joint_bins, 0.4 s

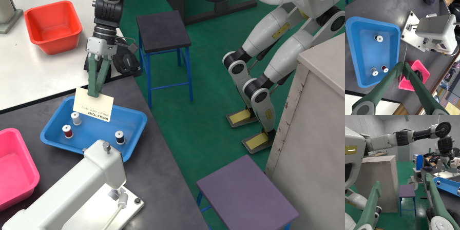R joints 83 51 -39 99 -57 51 -135, 536 -158 336, -18 98 -7, 98 18 9, 124. L joints 127 1 -93 23 -77 -30 63, 873 290 227, 43 43 -79, 56 56 61, 0. Torso joints 366. Camera 933 1087 1023, -23 -60 -77, -92 38 -2

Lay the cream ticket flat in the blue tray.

128 128 128 128 128 128 128 255 124 100 174 62 158 93 70 0 127
